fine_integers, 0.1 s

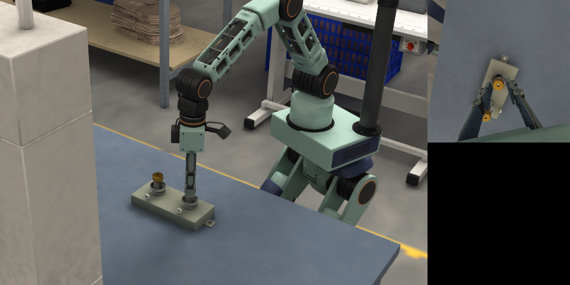R 565 128 98, 2 0 -100, 56 83 1, 37. Base. Camera 1388 1325 1068, -52 -69 -50, -81 58 3
56537,12845,9847,9207,29871,77,3717,0,0,0

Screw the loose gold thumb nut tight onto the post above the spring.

56529,12839,9845,1734,31203,20,3719,-5,2,0
